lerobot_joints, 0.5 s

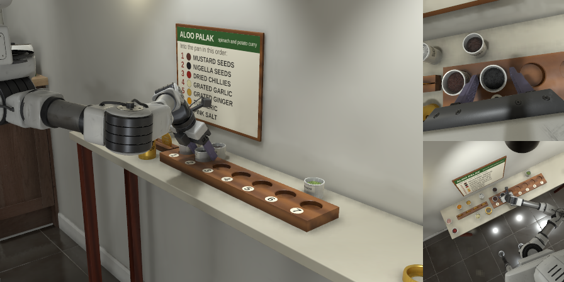R joints 69 87 -94 125 -120 64 50, 754 -22 48, 55 11 -83, 21 -98 0, 68. Torso joints 668. Camera 27 -1226 536, 51 81 -31, 85 -53 0
{"j1.pos": 69.3, "j2.pos": 87.5, "j3.pos": -94.4, "j4.pos": 124.6, "j5.pos": -119.9, "j6.pos": 64.2, "j7.pos": 49.9, "grip.pos": 62, "t1.pos": 668.5}

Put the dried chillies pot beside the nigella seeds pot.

{"j1.pos": 65.9, "j2.pos": 93.2, "j3.pos": -86.4, "j4.pos": 127.6, "j5.pos": -111.0, "j6.pos": 68.1, "j7.pos": 51.1, "grip.pos": 62, "t1.pos": 668.0}
